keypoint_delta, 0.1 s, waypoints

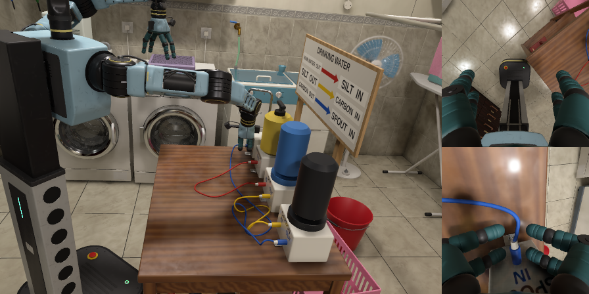R 147 628 1256, 0 97 24, 3 -24 97, 24, tips 19 -20 109, 19 20 109, -19 22 109, -19 -20 109. L -230 279 1367, 0 100 0, 82 0 -58, 112, tips 19 66 131, 19 -66 131, -19 -66 131, -19 66 131. Base. Camera 652, 4 45 89, 100 -8 0

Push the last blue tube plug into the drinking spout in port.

R492493498499500505500501496t500501500i500499501m500502500r500501500 L500500501 B500500500
